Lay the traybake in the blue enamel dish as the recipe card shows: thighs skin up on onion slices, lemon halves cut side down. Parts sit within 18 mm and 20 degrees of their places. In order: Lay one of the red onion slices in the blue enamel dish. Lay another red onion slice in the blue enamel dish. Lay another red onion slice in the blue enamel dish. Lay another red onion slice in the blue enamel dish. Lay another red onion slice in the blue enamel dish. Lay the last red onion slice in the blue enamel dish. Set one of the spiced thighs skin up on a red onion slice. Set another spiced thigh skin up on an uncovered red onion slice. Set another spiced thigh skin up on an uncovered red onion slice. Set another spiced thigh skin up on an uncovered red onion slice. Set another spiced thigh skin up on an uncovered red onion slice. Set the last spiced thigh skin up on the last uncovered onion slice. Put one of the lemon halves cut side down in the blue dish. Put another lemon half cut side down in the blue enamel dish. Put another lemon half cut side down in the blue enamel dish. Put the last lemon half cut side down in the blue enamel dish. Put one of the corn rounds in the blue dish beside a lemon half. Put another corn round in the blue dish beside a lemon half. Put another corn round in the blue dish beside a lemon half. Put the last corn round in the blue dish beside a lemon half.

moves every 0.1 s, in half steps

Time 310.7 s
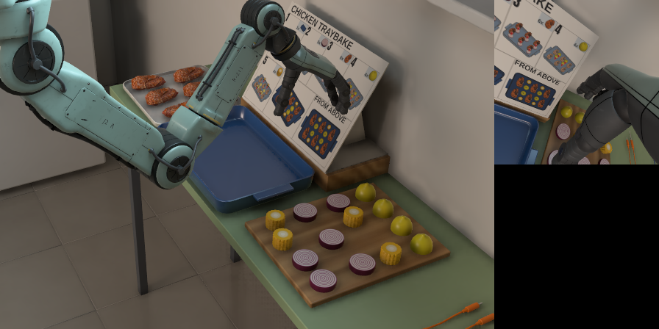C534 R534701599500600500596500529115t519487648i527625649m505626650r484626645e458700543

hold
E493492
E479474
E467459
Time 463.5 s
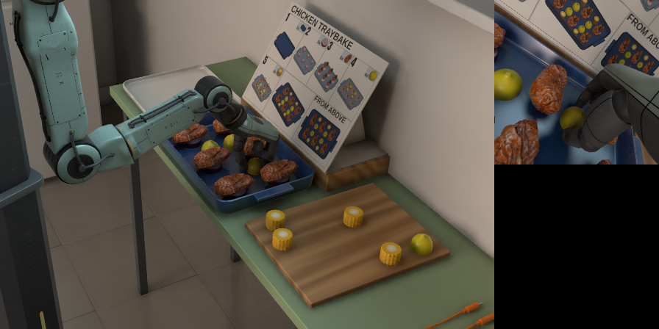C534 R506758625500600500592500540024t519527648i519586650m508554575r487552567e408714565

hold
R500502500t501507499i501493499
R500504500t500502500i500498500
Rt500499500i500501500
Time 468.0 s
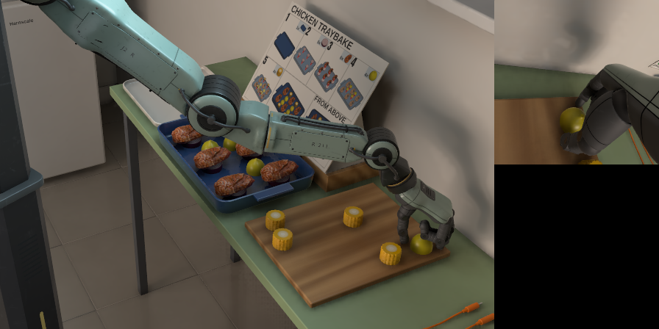C534 R596755550500600500598500480036t519518649i519594650m508552590r487548580e482679558

Rt500503500i500498500
Rt500506500i500495500
Rt500509500i500492500
Rt500511500i500490500
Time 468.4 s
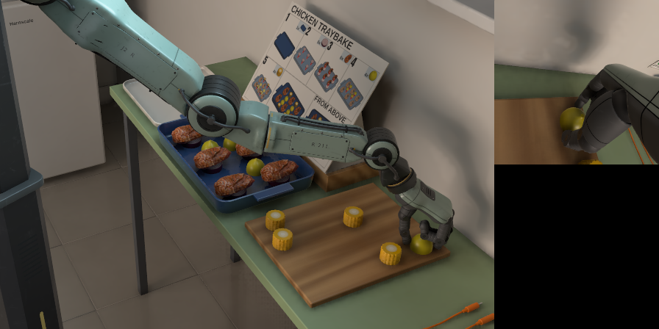C534 R596755550500600500598500479026t519525649i519588650m508552590r487548580e482679558

Rt500501500i500499500
Rt501503499i501496499m500500498r500500498
Rt501507498i501492498m500499496r500500496
Rt501509498i501491498
R498496501t501509499i501491499m500500496r500500496
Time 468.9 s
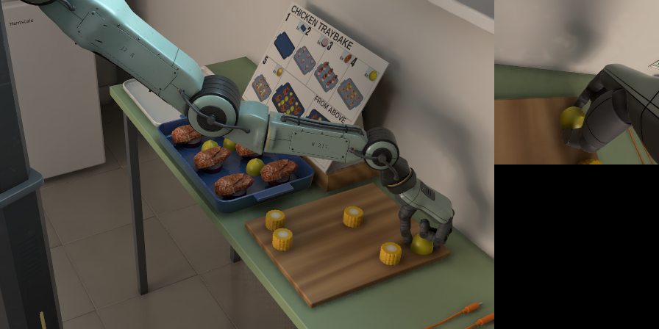C534 R596755550500600500598500479023t520527648i520586649m508552586r487548576e482679558

R493474504m500500496r500500497
R485454510t500509499i501491499m500500496r500500497
R468456521500498500500m500500496r500501497
R452466530
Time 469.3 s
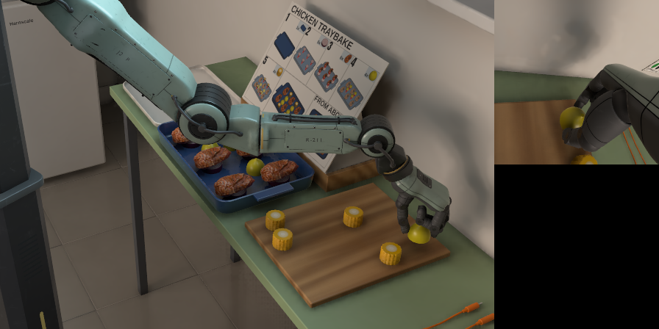C534 R593748553500600500598500480023t519527649i520586650m508552581r487549572e476685559

R444474533m500500496r500501497
R435480541500498500500
R423486551m500501497r500501497
R411492556500498503500
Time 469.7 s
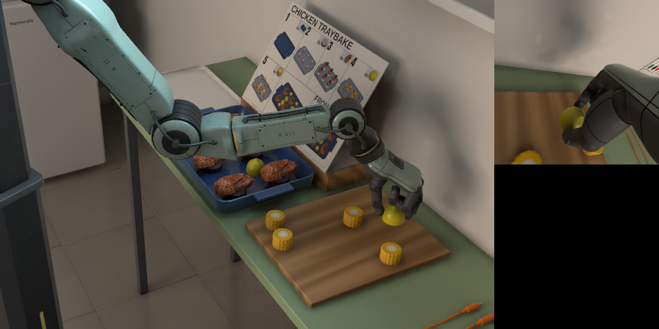C534 R579743562501600500598499481023t519527649i520586650m508552577r487550569e462697563

R408496558
R408502558501498502500t501509498m500501499r500501499
R411502559501496502500
R411502559
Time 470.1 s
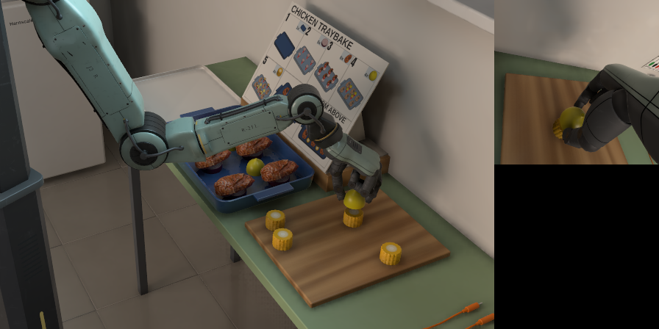C534 R558742575502600500598498483024t519527648i520586650m508554576r487551567e444706567

R408502558501498504500
R407502560501498504500
R408502558500496503500
R408502558
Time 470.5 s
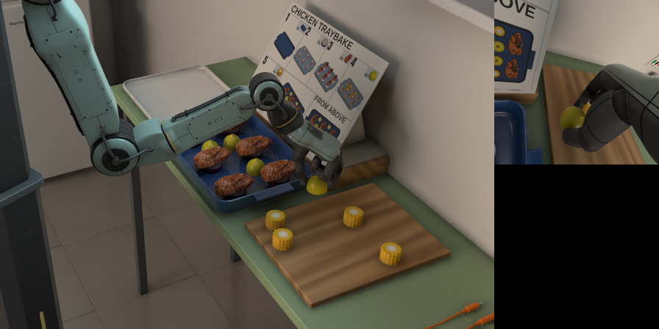C534 R538742587501600500599499485024t519527648i520586650m508554576r487551567e427712569

R408502558
R411502559501498502500
R409502560501496502500
R408502558
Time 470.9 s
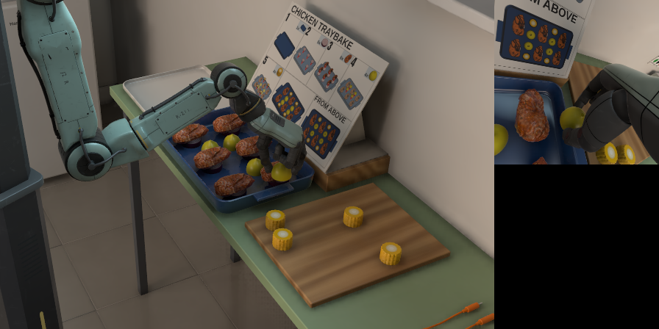C534 R518743600501600500599499486024t519527648i520586650m508554576r487551567e413714567

R410502557500498503500
R414504556
R419506552501498504500
R434506542503496503500
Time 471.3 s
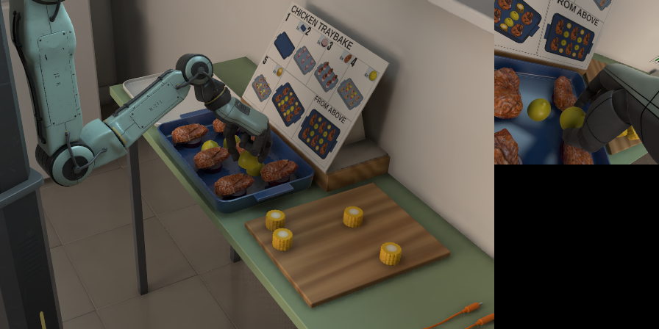C534 R499743612501600499599499487024t519527648i520586650m508554576r487551567e404714562

R452508533
R473506517
R491504508
hold
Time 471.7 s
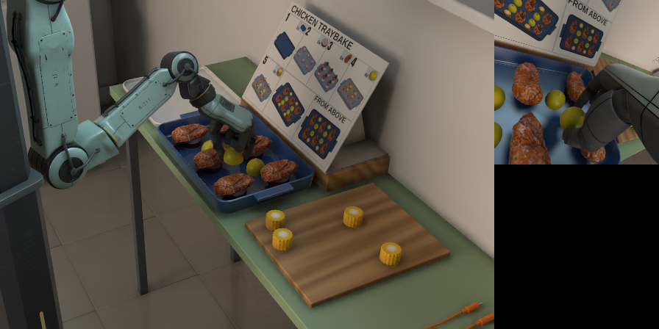C534 R492744617500600500599500488024t519527648i520586650m508554576r487551567e402714560

hold
R502518499
R502536499500498500500
R500544500500496500500
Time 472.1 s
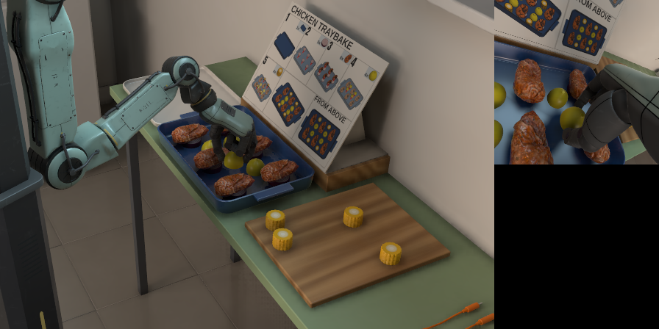C534 R493748617500600500599500489024t519527648i520586650m508554576r487551567e401714559

R500546500
R500540500
R500528500
R500514500
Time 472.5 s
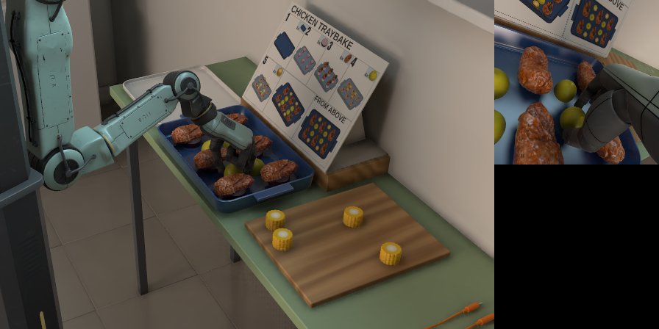C534 R493757617500600500600500490024t519527648i520586650m508554576r487551567e399714558

hold
R500500500
hold
Rt500506499i501493499
R500502500t500502500i500498500
Rt500499500i500501500
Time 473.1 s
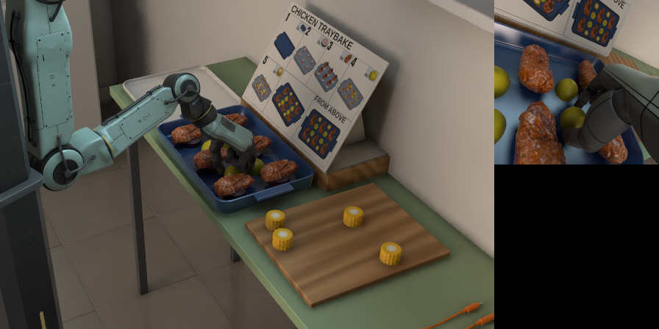C534 R493758617500600500600500490024t519527648i520586650m508554576r487551567e399714558

R500502500
Rt500499500i500501500
Ri500501500
R500496500t500497500i500503500
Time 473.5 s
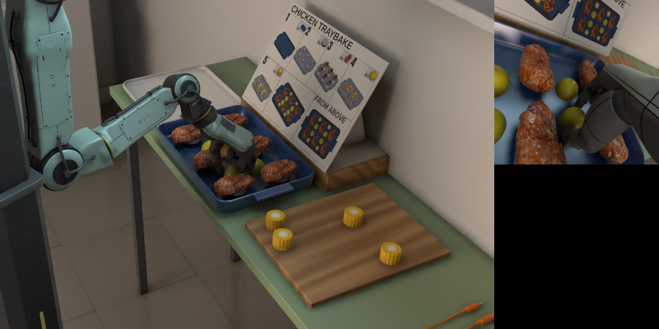C534 R493758617500600500600500490027t519525649i519588650m508554576r487551567e399714558

R502478499
R505458491500502500500t500497500m500499503r500499502
R516446466500510500500m500499507r500499506
R527446441498516501500m500500507r500497508
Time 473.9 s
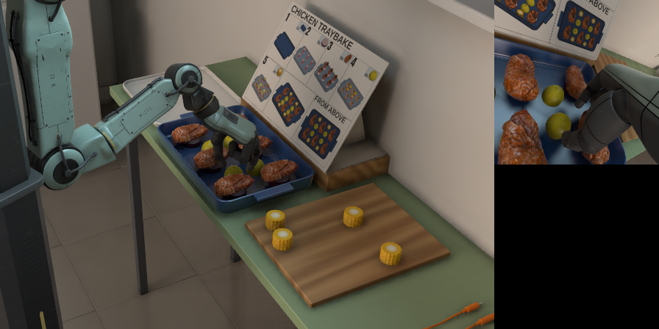C534 R495748612500600501599500485031t519522649i519591650m508553581r487550571e400714559

R535458424498518501500m500500507r500498508
R540472414500520500500m500500507r500499506
R541484411499522498500r500500504
R539494410497524500500
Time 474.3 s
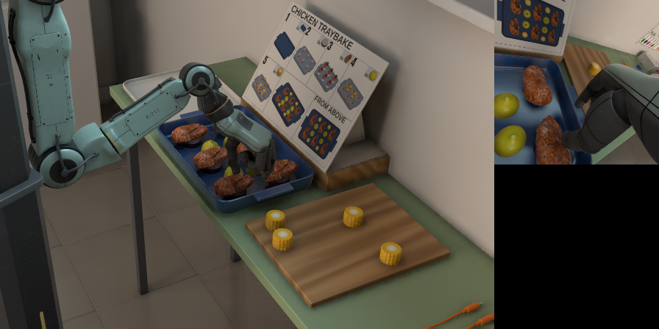C534 R504743593500600501596500470031t519522649i519591650m508553588r487548579e400714561

R541498409497524500500m500500502
R542502410497524500500
R539504415497522500500
R534506425497520500500
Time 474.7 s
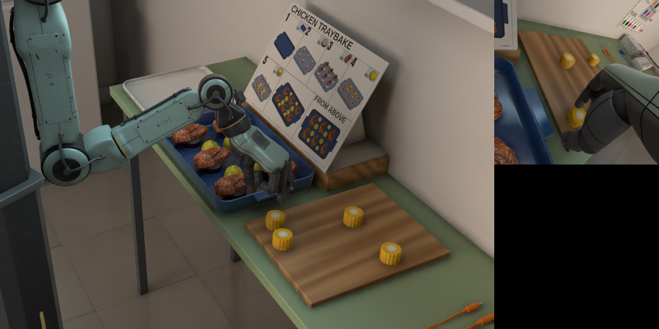C534 R512743574499600501589501455031t519522649i519591650m508553590r487548579e404714563

R527506441499514498500
R519506461499510498500
R509504480
hold
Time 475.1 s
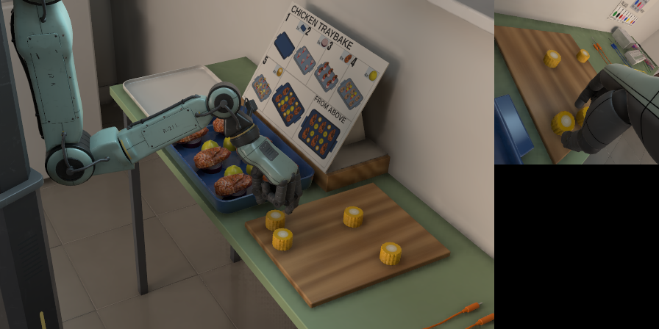C534 R516744567500600501586501449031t519522649i519591650m508553590r487548579e407714564

hold
hold
R504520502t500497500i500503500
R508540504
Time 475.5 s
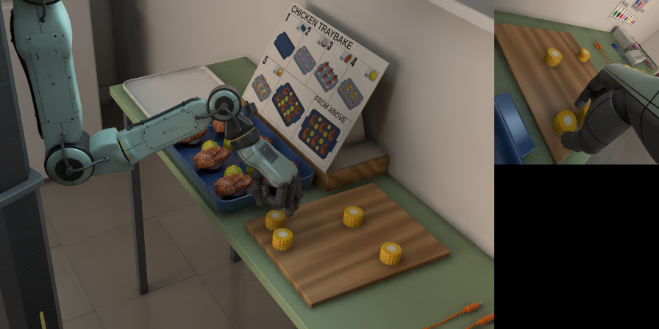C534 R516747567500600500586500449033t519520649i519592650m508553590r487548579e407714564

R505540503
R501530502
R498518501
hold
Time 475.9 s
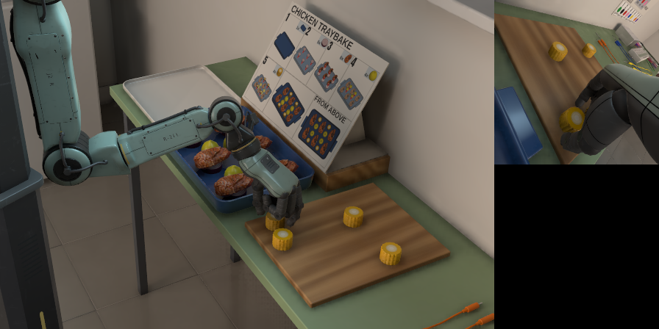C534 R517753567500600500586500449035t519519649i519594650m508553590r487548579e406714563

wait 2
Rt500504500i500496500
Rt500508500i500493500
Rt500511500i500490500
Rt500501500i500497500
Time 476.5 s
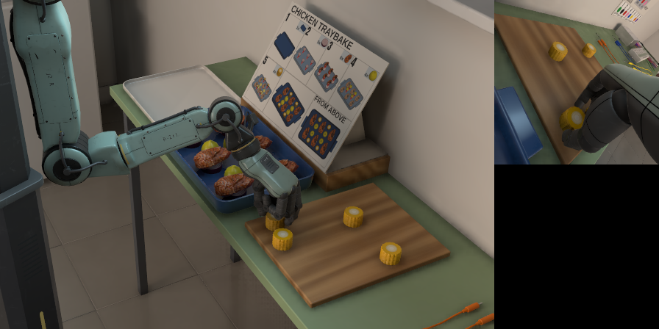C534 R517753567500600500586500449024t519526649i520587650m508553590r487548579e405714563

Rt501503499i501496499m500500499r500500499
Rt501506499i501492499m500499496r500500497
Rt501510498i501490498r500500496
Rm500500496
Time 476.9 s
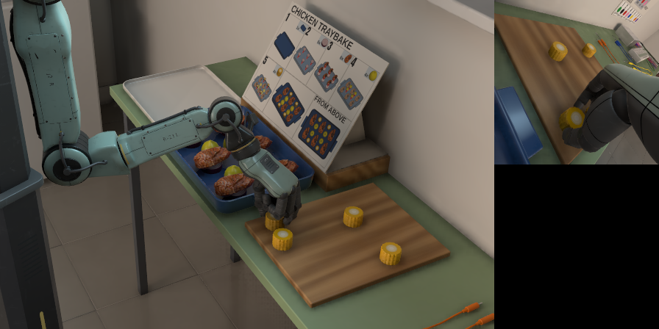C534 R517753567500600500586500449022t520527648i520584650m508552587r487549577e405714563

R500488503t501510498i501491498m500500496r500500497
R499464508m500500496r500500497
R496450529m500500496r500500497
R493452560t500509499m500500496r500501497
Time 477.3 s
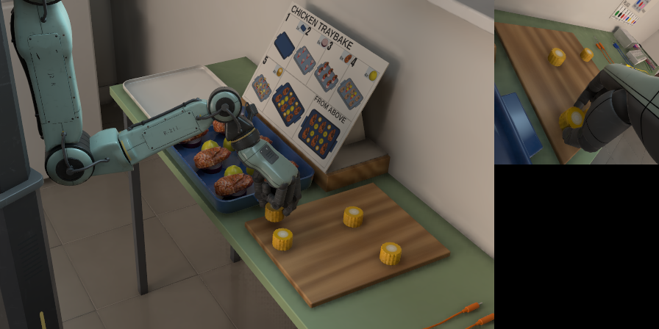C534 R516746570500600500586500449021t520528648i520584650m508552582r487549573e407714564

R491462586m500500496r500501497
R488474598
R488486601m500501497r500501497
R488494601
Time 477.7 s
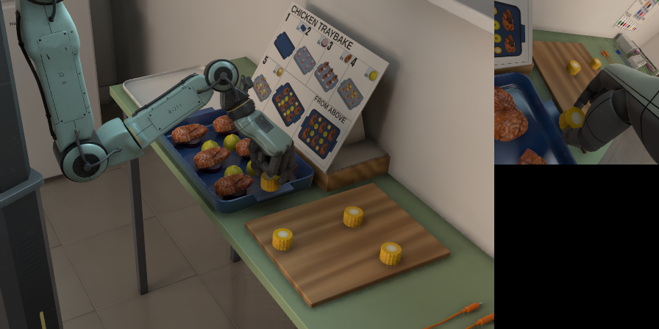C534 R514740591501600500586499449022t519528649i520584650m508552578r487550570e413714567

R488498604
R488500604m500501499r500502499
R486500602
R486500602
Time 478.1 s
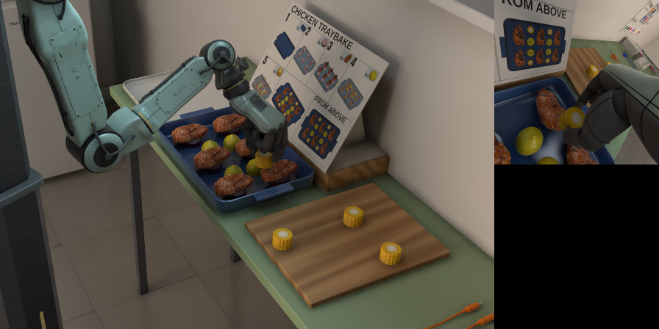C534 R511740613500600500586499449022t519528649i520584650m508554576r487552567e419712574

R488500601
R488500601
R488498601
R486500602
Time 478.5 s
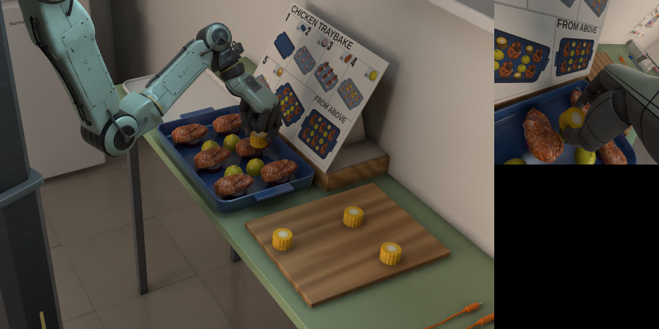C534 R508740636500600500586500449022t519528649i520584650m508554576r487552567e425709586

R487502597
R489502590
R490502576500500500500
R492506556
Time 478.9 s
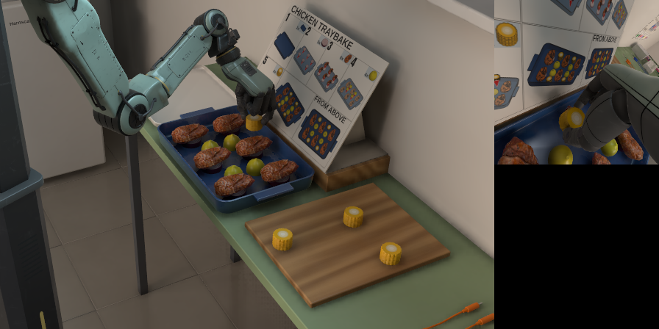C534 R505741656500600499586499449022t519528649i520584650m508554576r487552567e430704599

R495504535
hold
hold
hold
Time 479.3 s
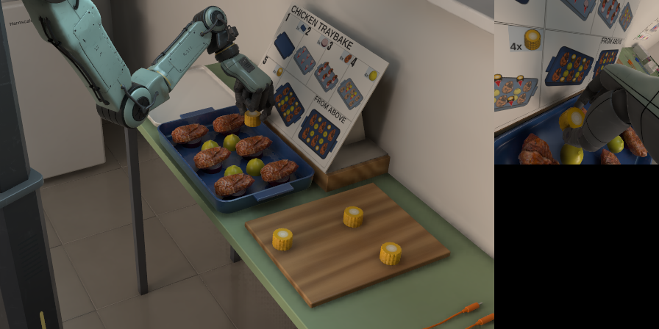C534 R505741660500600499586500449022t519528649i520584650m508554576r487552567e430703602

R500500500
R500504500
R500520500
R500536500
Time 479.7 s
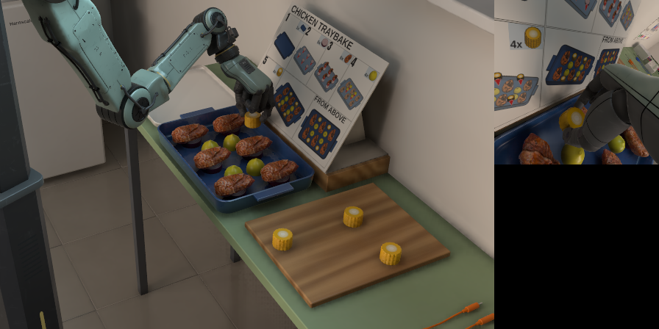C534 R505743660500600500586500449022t519528649i520584650m508554576r487552567e430703602

R498544501
R498544501
R500538500
R500528500
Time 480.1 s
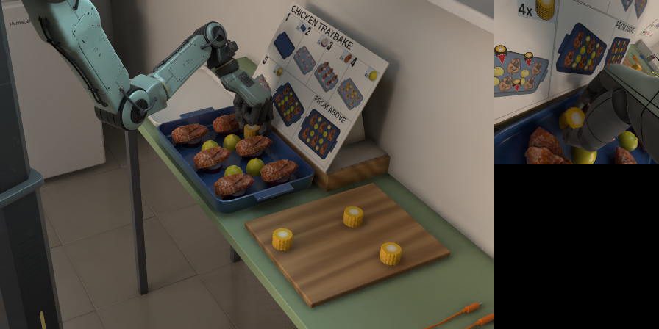C534 R505753660500600499586500449022t519528649i520584650m508554576r487552567e429704601

R499516498
hold
hold
hold
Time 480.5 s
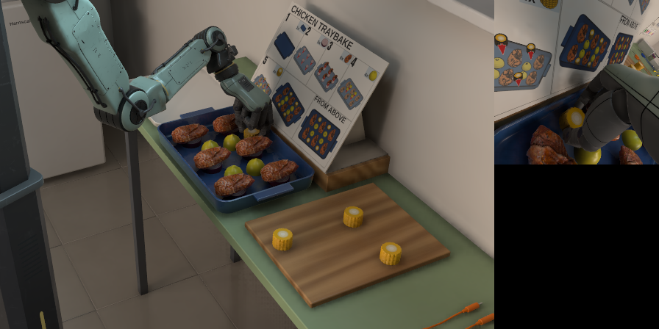C534 R505755660500600500586500449022t519528649i520584650m508554576r487552567e429704600

R500502500t501507499i501493499
Rt500502500i500498500
R500502500t500499500i500501500
hold
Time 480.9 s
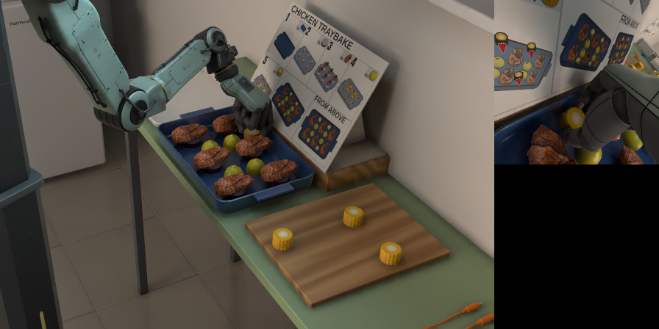C534 R505755660500600500586500449024t519526649i520586650m508554576r487552567e429704600

Rt500499500i500501500
R500496500t500499500
R500474500t500497500i500503500
R502452496t500497500
